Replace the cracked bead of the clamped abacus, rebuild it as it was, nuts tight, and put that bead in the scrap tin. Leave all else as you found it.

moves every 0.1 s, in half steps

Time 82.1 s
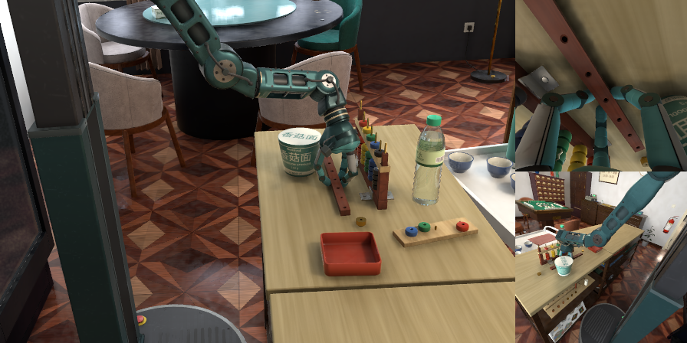C527 R546668568500600500447500585025t500481650i522513652m484509650e476590566

R500500500
hold
hold
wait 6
Rt500498500i492495496m501499499
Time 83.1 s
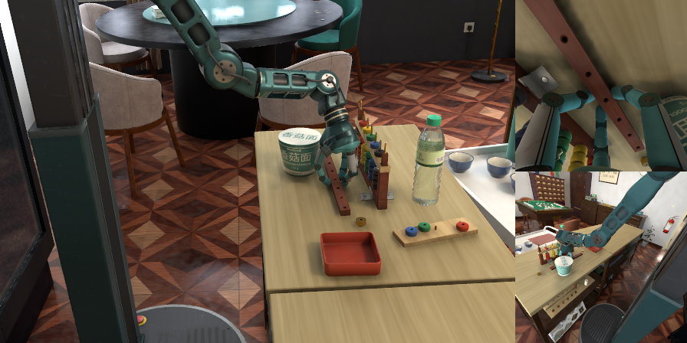C527 R546668568500600500447500585025t500481650i522513652m484509650e476590566

Rt500486502i504502499m489506502
Rt500480503i512507500m482510503
Rt500482502i513508500m482511502
Rm489506501
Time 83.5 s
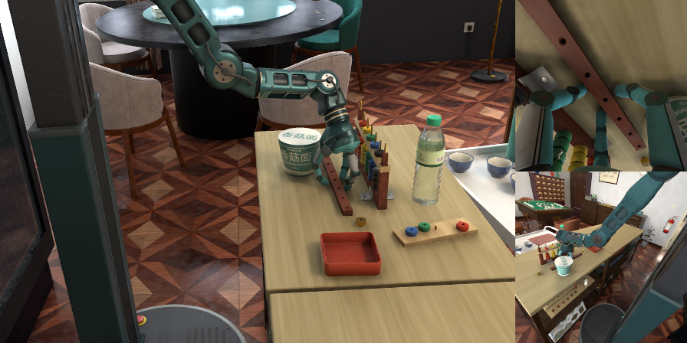C527 R546668568500600500447500585055t500463652i531518652m469518652e476590566

Ri504502500
Rt500499500
R500496500t500501500
R500480500
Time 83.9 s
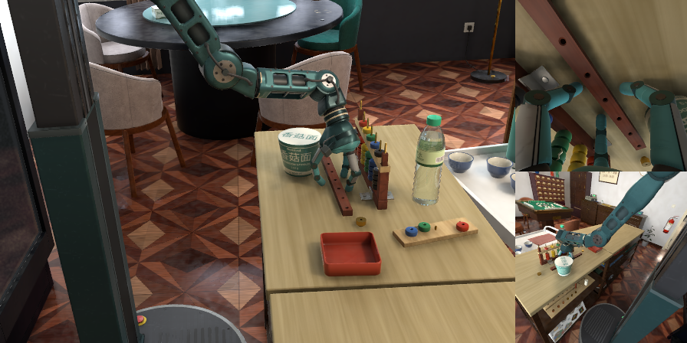C527 R546668568500600500447500585064t500459653i535520652m465520652e476590566

R501460501
R506442503
R511428503
R521412504
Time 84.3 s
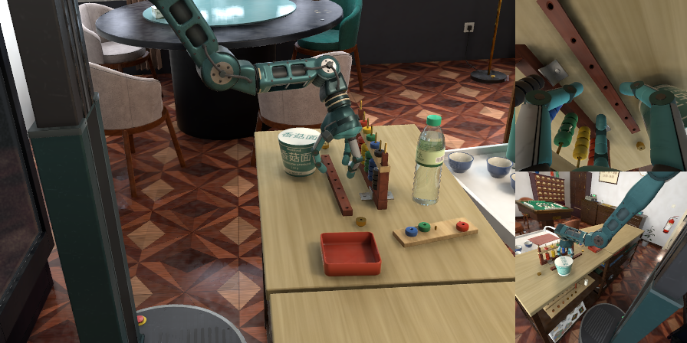C527 R547657569500600500447500585064t500460653i535520652m465520652e474591566

R527402507m501500500
R531398508
R535400510
R545404511
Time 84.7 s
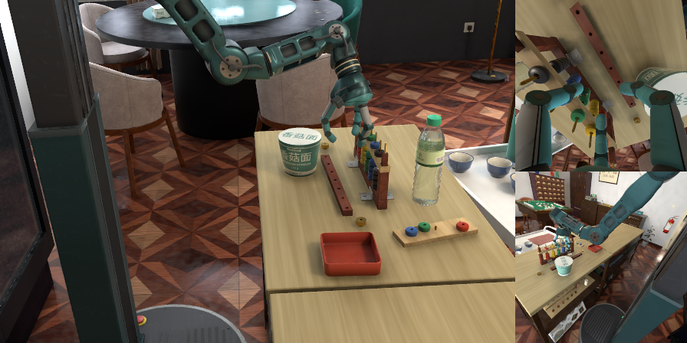C527 R553636570500600500447500585064t500460653i535520652m465520652e481587568

R554418514
R562458517
R559498517
R540528511
